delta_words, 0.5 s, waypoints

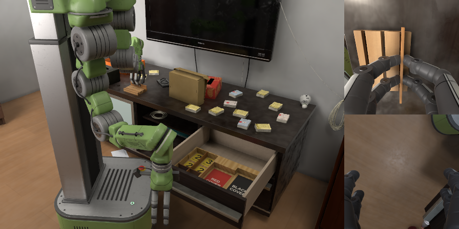R -31 725 733, 0 100 0, 8 0 100, 126, tips 18 -74 147, 18 74 147, -18 74 147, -18 -74 147. L -215 730 1783, 0 100 0, 58 0 81, 0, tips 19 7 145, 18 -7 146, -18 -7 145, -18 7 146. Base. Camera 1271, 0 47 88, 100 0 0

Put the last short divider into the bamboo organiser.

L right 70 up 70 away 17 open 1t500479488i500532480m500531480r500469480
